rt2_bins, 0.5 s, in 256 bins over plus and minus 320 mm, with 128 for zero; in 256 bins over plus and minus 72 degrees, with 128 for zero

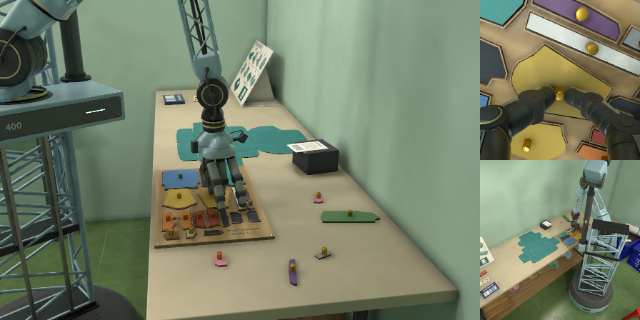R 373 380 30, 0 0 -100, 97 -23 0, 8, tips 0 -17 175, 30 102 173, 0 14 178, -30 102 173. Base. Camera 1325 -372 582, -70 62 -36, 66 75 0

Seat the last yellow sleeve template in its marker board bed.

0 128 128 131 128 128 128 229 128 124 129 128 129 128 128 133 129 128 129 128 128 128 128
